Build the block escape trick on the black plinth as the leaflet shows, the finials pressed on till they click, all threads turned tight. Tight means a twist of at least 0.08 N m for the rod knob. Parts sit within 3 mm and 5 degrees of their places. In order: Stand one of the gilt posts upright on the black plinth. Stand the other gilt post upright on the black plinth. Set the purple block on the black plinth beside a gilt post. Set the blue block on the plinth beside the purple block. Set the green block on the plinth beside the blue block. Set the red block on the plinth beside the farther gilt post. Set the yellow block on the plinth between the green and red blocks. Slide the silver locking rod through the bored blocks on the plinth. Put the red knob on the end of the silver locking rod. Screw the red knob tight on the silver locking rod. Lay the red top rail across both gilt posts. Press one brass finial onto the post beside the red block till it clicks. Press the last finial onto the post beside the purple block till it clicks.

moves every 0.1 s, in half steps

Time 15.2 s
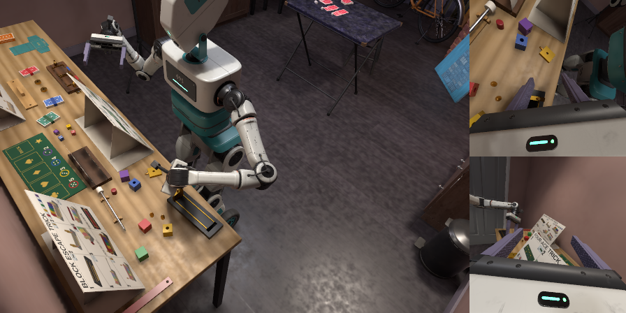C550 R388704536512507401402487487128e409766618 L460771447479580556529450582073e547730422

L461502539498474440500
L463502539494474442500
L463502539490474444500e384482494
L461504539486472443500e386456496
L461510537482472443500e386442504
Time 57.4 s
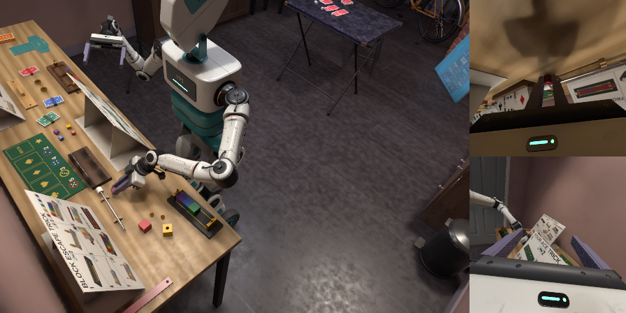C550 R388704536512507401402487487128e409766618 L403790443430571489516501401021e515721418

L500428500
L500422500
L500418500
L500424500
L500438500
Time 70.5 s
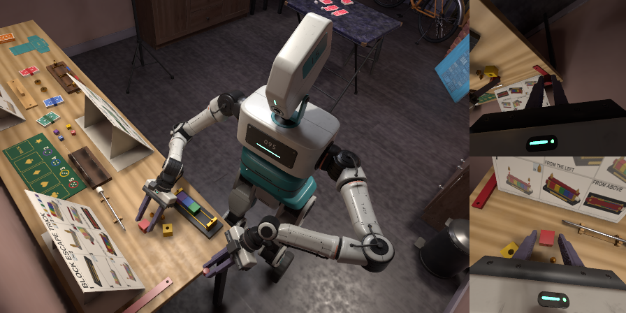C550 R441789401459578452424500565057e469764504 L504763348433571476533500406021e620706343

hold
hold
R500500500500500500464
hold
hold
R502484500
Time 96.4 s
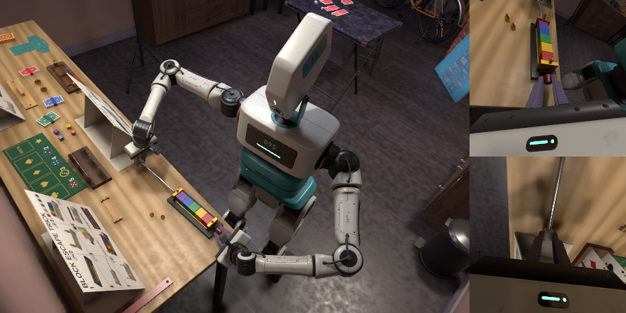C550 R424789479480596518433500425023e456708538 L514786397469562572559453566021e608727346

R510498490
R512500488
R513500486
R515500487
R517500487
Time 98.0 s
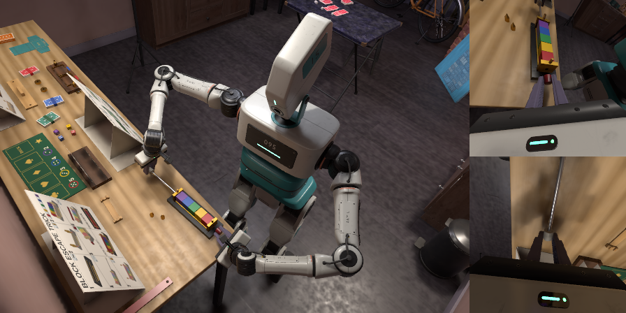C550 R436788467480596518433500425023e451710529 L514786397469562572559453566021e608727345

R541498463e481498463
R541498463
R541500463
R543502464
R541500463
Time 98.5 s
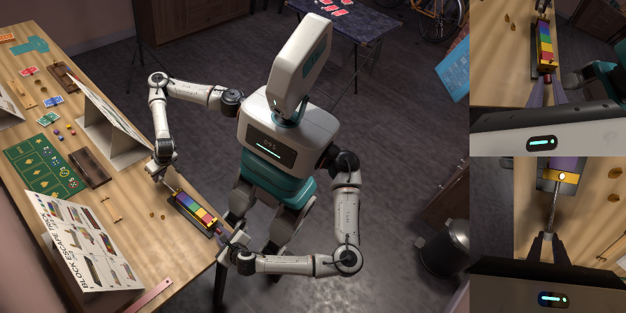C550 R448788457480596518433500425023e447711517 L514786397469562572559453566021e608727345

R541498461
R541498463
R537500469
R523500481
hold
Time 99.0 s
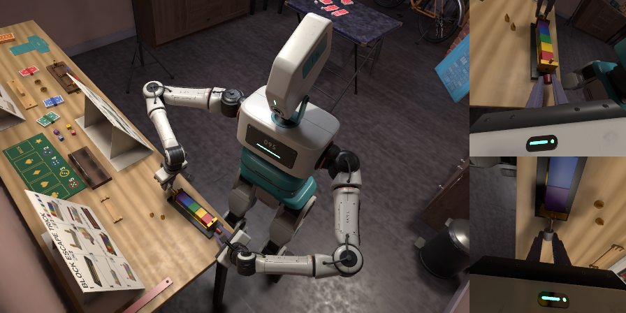C550 R458788448480596518433500425023e444712505 L514786397469562572559453566021e608727345

hold
hold
hold
hold
R508500492
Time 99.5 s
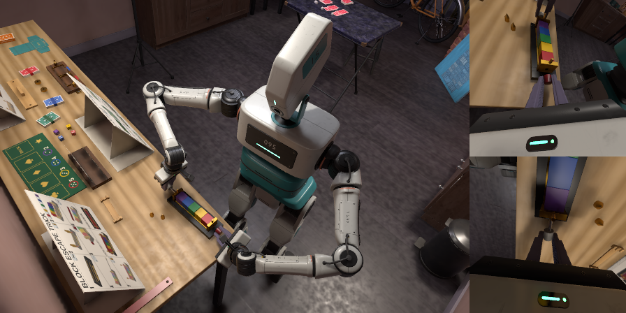C550 R458788448480596518433500425023e444712506 L514786397469562572559453566021e608727345

R517500487
R519498483
R519498483
R519498483e497494476
R519500483
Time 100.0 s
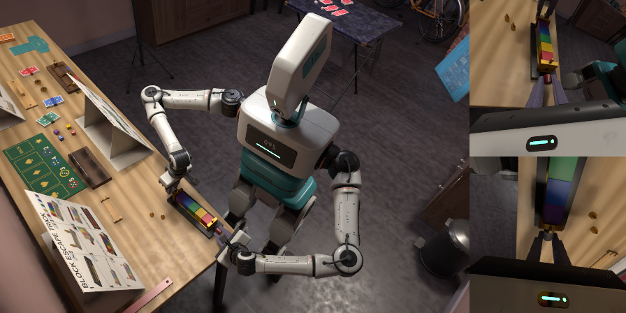C550 R463788444480596518434500425023e443712499 L514786397469562572559453566021e608727345

R519500485
R517498487
hold
hold
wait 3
L496498504
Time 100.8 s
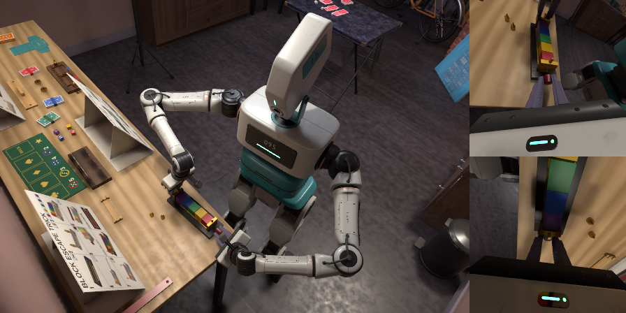C550 R465788442480596518433501425023e443713495 L514786397469562572559453566021e608727345

L494498510
L492498510
L492500508
L492500506
L494500504
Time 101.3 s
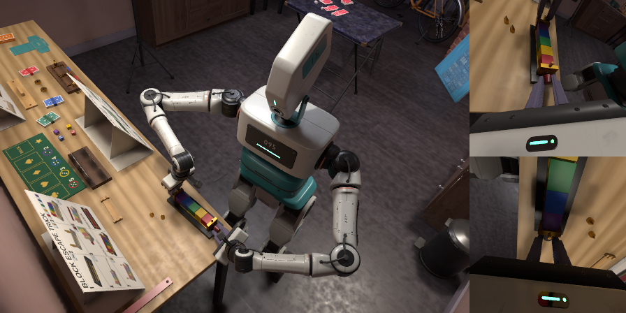C550 R465788442480596518433501425023e443713495 L512786399469562572559453566021e606727346

L496500504
L494500506
L494500506
L496500504
hold
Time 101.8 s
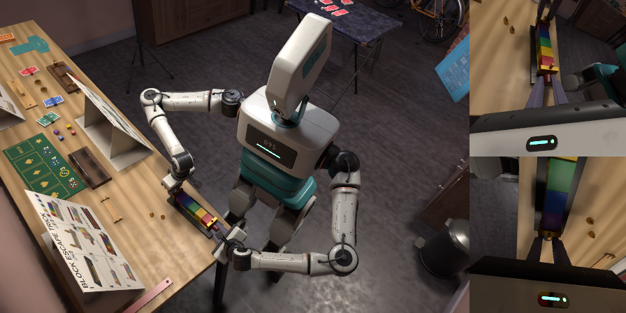C550 R465788442480596518433500425023e443713495 L511786400469562572559453566021e605727346

R502500498
hold
hold
L498500502481498519500
L498502502459498539500
L500500502450500544500
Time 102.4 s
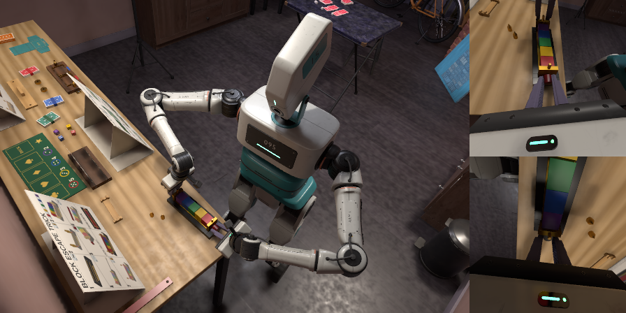C550 R465788442480596518434500425023e443713495 L511786400456569558565479573021e610724345

L500502500452500542500
L500502500461502539500e526460493
L500502502467502533500
L502502504469502529500e526524505
L502502506467504529500e543574516
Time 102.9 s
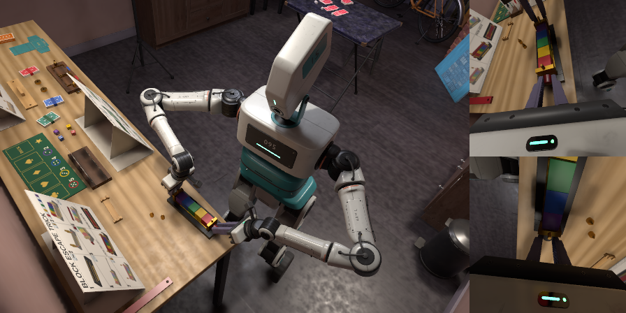C550 R465788442481596518434501425023e443713495 L511786400433567533564529572021e619720344

L500502506463502533500e549600530
L500502504471502527500
L498500504487502514500
hold
hold
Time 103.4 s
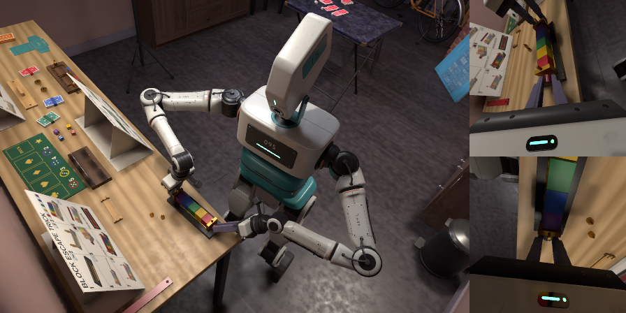C550 R465788442480596518434500425023e443713495 L511786401423560522558550565021e627734348

hold
L504500500500500500500
L506500496
L506502494
hold
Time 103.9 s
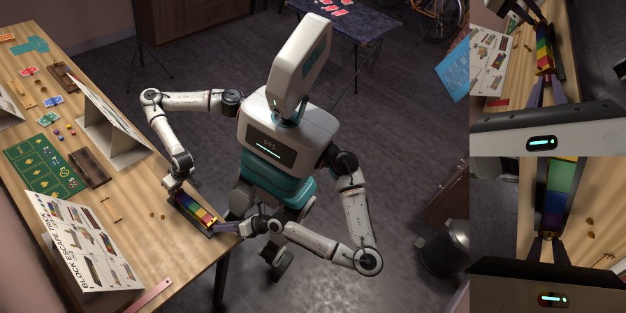C550 R465788442480596518434500425023e443713495 L511786401423560522558550565021e628734348

hold
L504502494498500498510
L504502494498500498509
hold
hold
L502496502
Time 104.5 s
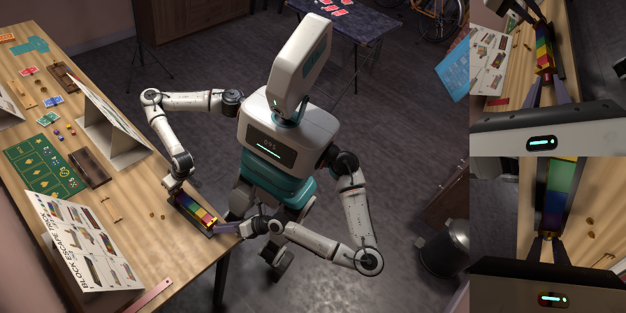C550 R465788442480596518433500425023e443713495 L512786400423560522558550564031e628734348

L504486508
L506480512
L504480512
L500482508508500492500
L498488502523500481500
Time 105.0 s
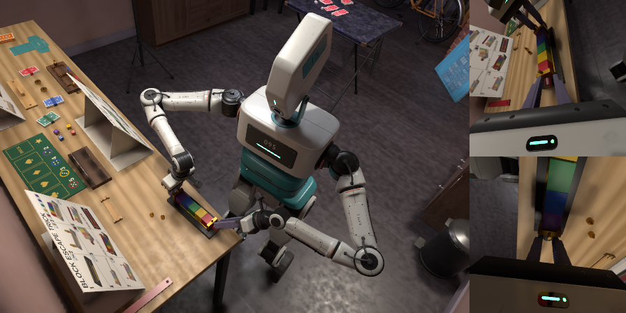C550 R465788442480596518433500425023e443713495 L513781403425562523559547566030e627732347

L496494496531500473500
L494496494533500469500
L487498485533500469500
L471500475535500469500
L471500479529500477500
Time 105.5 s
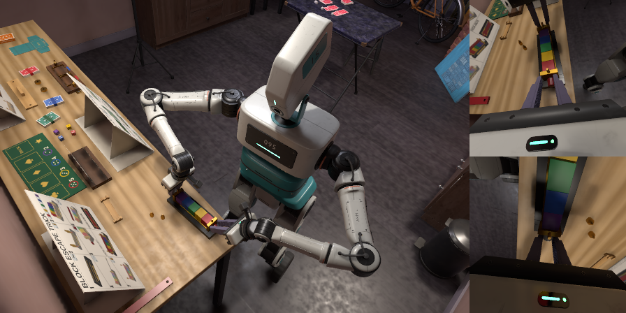C550 R465788442480596518433500425023e443713495 L509781399443570544567507574030e616721344

L484496493
hold
L502498500500500500500
hold
hold
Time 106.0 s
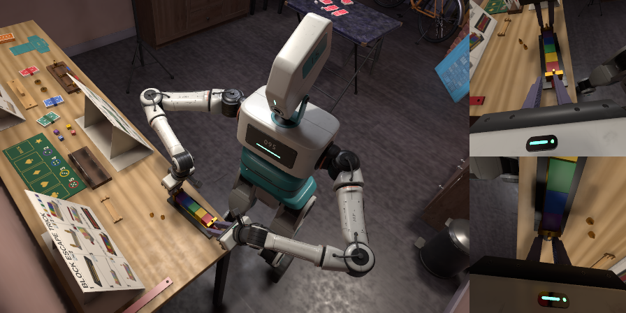C550 R465788442480596518433500425023e443713495 L507780398447569548567500574030e614721344

L500500500500500500483
hold
hold
hold
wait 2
L500506498
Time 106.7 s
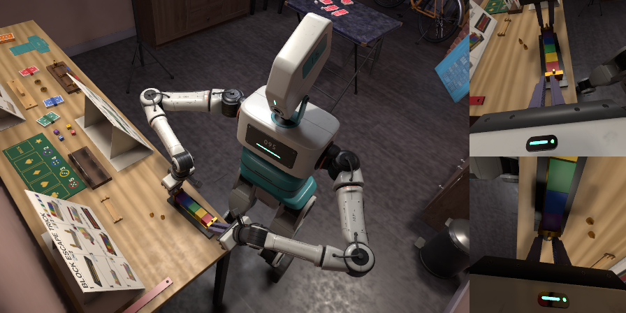C550 R465788442480596518433500425023e443713495 L507780398447569548567500574013e614721344

L498516496
L506518506
L519508523
L533506537
L537508541
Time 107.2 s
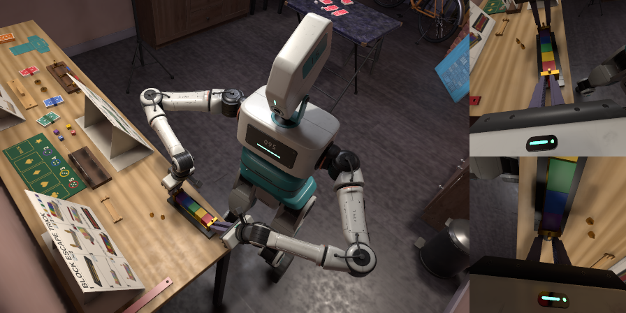C550 R465788442480596518434500425023e443713495 L510782401446569548567500574012e616722344

L529504531
L519496521
L490490490
L458492454
L456502450
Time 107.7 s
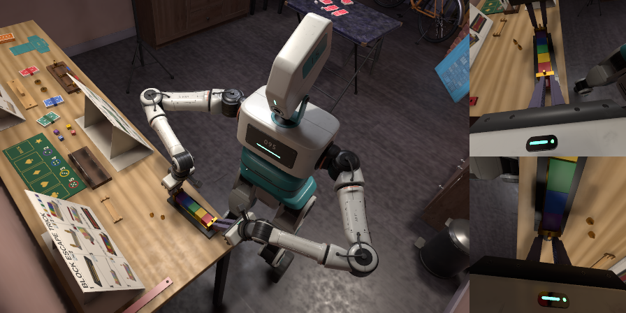C550 R465788442480596518433500425023e443713495 L509781400446569548567500574013e615722344

L477514475
L502514502
L521508523
L535506537
L539508541
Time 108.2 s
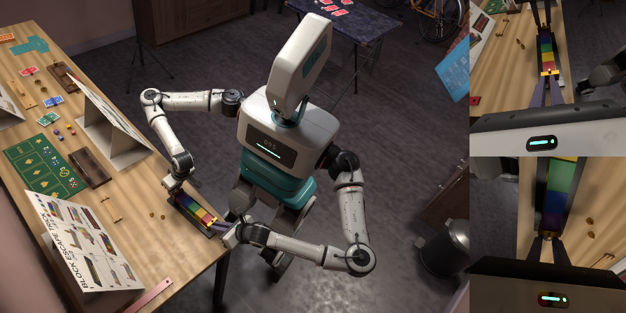C550 R465788441480596518434500425023e443713495 L510782401446569548567500574012e616723344

L531502531
L519496519
L490490490
L458492454e472494499
L456502450
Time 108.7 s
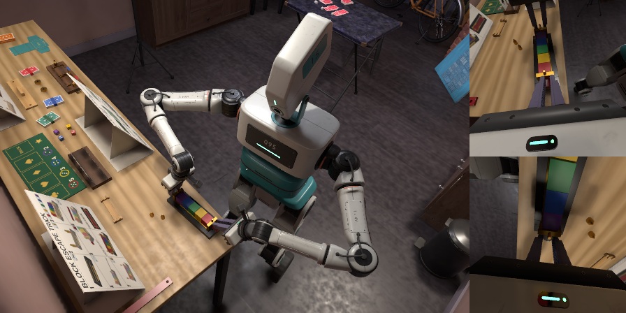C550 R465788442480596518433500425023e443713495 L509781401447569548567500574013e615722344

L477512475
L502514502
L521508521
L535506535
L541508542
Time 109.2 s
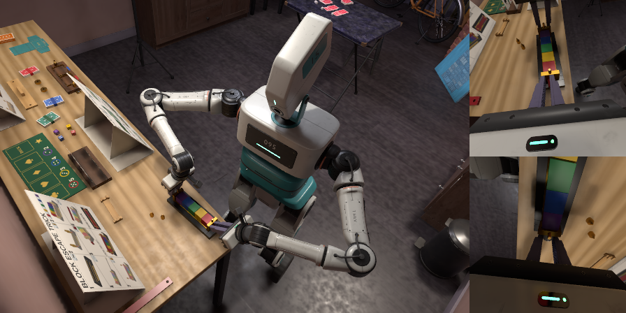C550 R465788441480596518434500425023e443713495 L510782401446569548567500574012e616722344

L531504533
L517496519
L490490490
L460492454
L456502450
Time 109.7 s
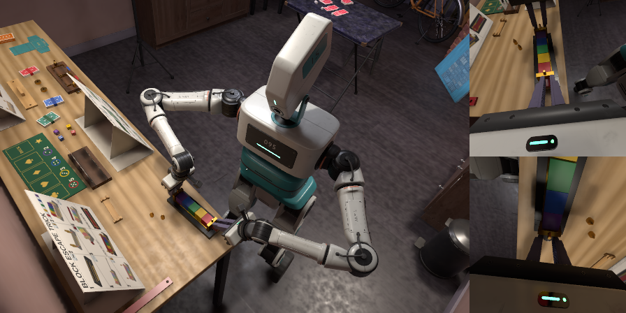C550 R465788442480596518433500425023e443713495 L509781400447569548567500574013e615722344

L477514475
L502514502
L523506523e512492498
L537506537
L539508541
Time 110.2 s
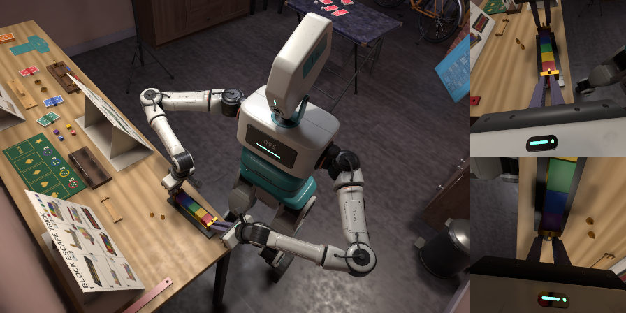C550 R465788441480596518434500425023e443712495 L510782401446569548567500574013e616722344

L529502531
L517494519
L490490488
L460492454
L456502452
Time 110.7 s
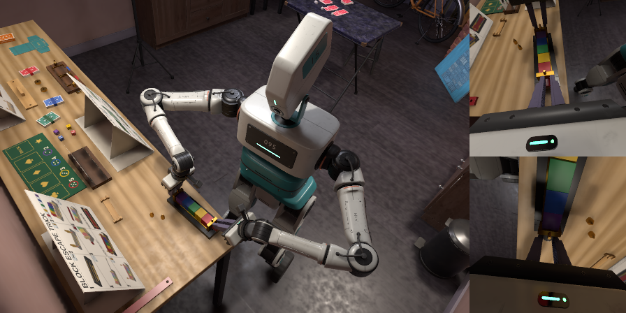C550 R465788442480596518433500425023e443713495 L509781400447569548567500574013e615721344

L477514475
L502514502
L521506521
L535504537
L539506541e516492499
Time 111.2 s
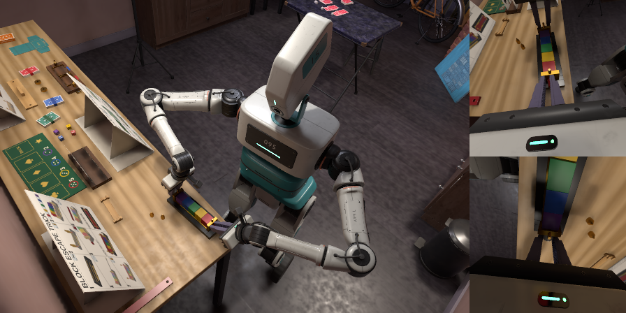C550 R465788441480596518434500425023e443713495 L510782401446569548567500574012e616722344

L529502531e510490498
L517494517
L490490490
L460492456
L456502452
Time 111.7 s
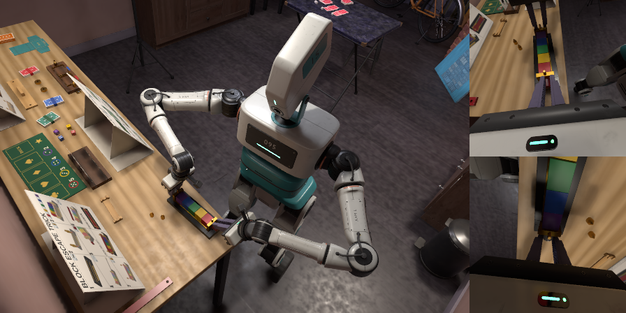C550 R465788442480596518433500425023e443713495 L509781401447569548567500574013e615721344

L477512473
L502514502
L521506523
L535504537
L539506541
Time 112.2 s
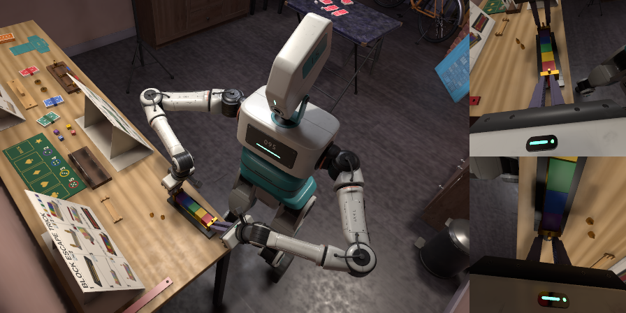C550 R465788441480596518434500425023e443713495 L510782401446569548567500574012e616722344

L529500531
L517494517
L488490488e490488498
L458492454
L456502452
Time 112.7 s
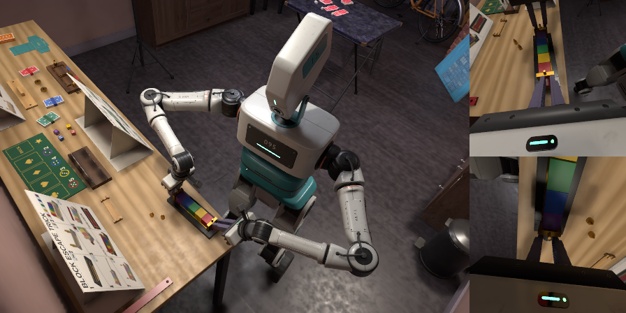C550 R465788442480596518433500425023e443713495 L509780400447570548567500574013e615720344

L477512475
L502514502
L521508521
L535504535
L539506541
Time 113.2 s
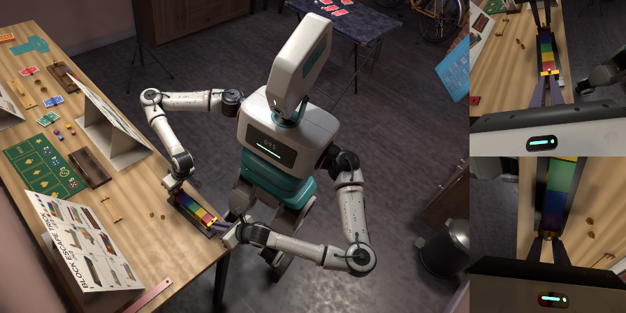C550 R465788441480596518434500425023e443713495 L510782401446569548567500574012e616721344

L529502531
L517494519
L490488490
L460492454
L456504450
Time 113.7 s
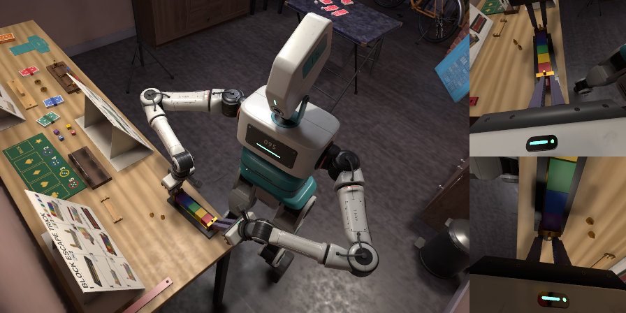C550 R465788442480596518433500425023e443713495 L509780400447570548567500574013e615721344

L477512475
L502514502
L521506521e512492498
L533504535
L537506541
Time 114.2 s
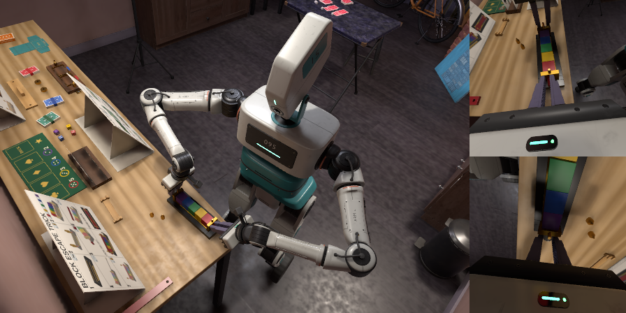C550 R465788441480596518434500425023e443712495 L510782401446569548567500574012e616721344

L531500533
L517494519
L504490504
L500492500
hold
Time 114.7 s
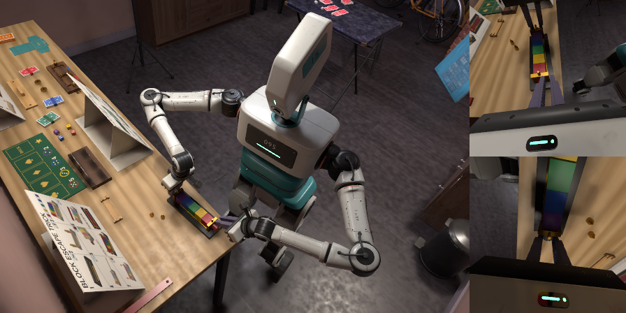C550 R465788442480596518433500425023e443712495 L514780405447569548567500574013e617720344

hold
hold
L473500469
L450500444
L463508461
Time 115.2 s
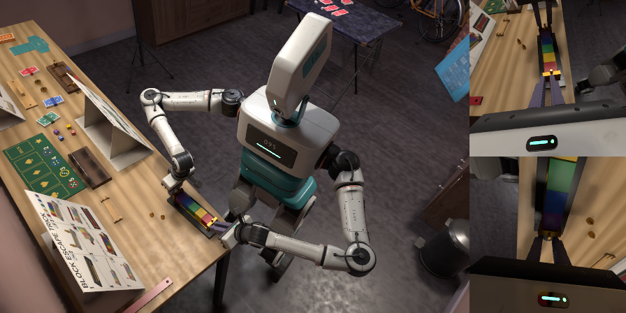C550 R465788442481596518433501425023e443712495 L507780398447569548567500574013e614721344

L490516490
L514512513
L527504527
L537506539
L537506539e512490498
